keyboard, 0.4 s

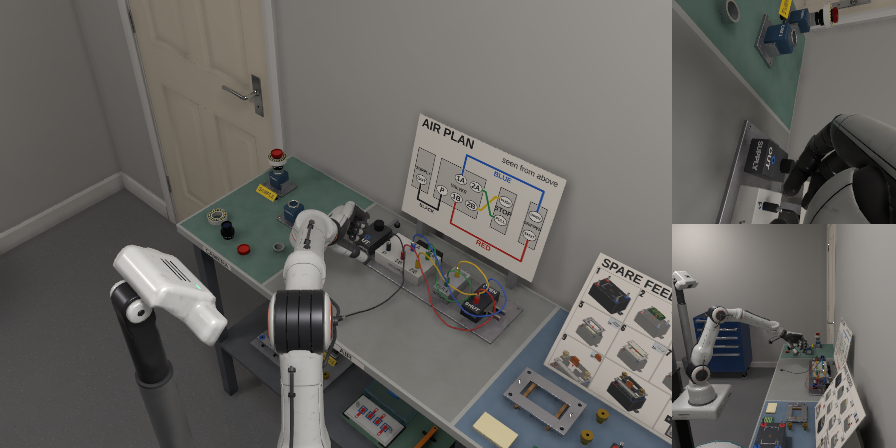R 58 1198 1251, 68 72 14, -26 5 97, 13, tips 24 42 155, 24 92 157, 9 62 105, -14 57 93, -30 55 85. Base. Camera 1307, -1 66 75, 100 1 0

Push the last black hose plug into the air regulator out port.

> a13 f7 s31 k4 q1 j13
